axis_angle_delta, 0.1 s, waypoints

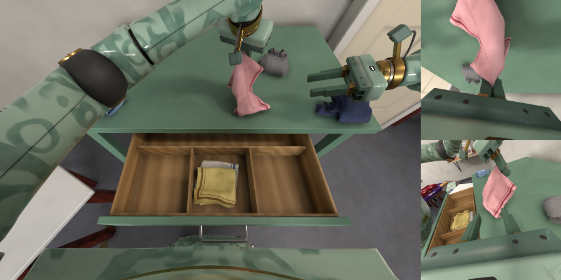R 544 -269 898, 16 92 -35, 99 -17 0, 45. L 650 -101 907, 42 -23 -88, 49 87 0, 3. Base. Head 0 60. Camera 212 0 1186, 50 0 -87, 0 -100 0

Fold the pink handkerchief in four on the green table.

right position: 0.0 0.1 0.1; rotation: -0.78 0.48 0.40 0.5; gripper: 4.3
left position: -0.6 0.5 1.4; rotation: 0.17 0.26 -0.95 3.9; gripper: 0.5
base: 0.0 0.0 0.0
head: 0.0 -0.6
